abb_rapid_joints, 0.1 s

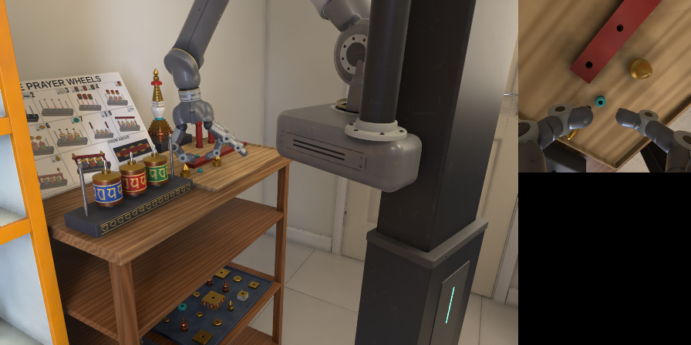R joints -4 40 10 110 -31 44 139, 543 85 43, -6 -11 -99, -52 -84 12, 26, tips 0 -26 158, 30 124 157, 0 24 160, -30 124 157. Torso joints 833. Base. Camera -381 669 396, 71 -62 -34, -65 -76 2
MoveAbsJ [-4.5,39.7,10.2,109.5,-30.7,43.7,139.2], vmax, fine, tool0;
g_MoveTo 26.1;
Set_thumb [0.0,-25.9,158.1];
Set_index [30.3,124.3,156.7];
Set_middle [0.0,23.6,160.4];
Set_ring [-30.3,124.4,157.0];
Set_torso [833.3];
Set_base [0.0,0.0,0.0];

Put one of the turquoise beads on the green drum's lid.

MoveAbsJ [-5.0,41.3,9.6,109.3,-30.7,42.1,140.0], vmax, fine, tool0;
g_MoveTo 21.3;
Set_thumb [0.0,-24.8,157.6];
Set_index [30.3,123.8,157.7];
Set_middle [0.0,21.1,159.4];
Set_ring [-30.3,123.9,158.0];
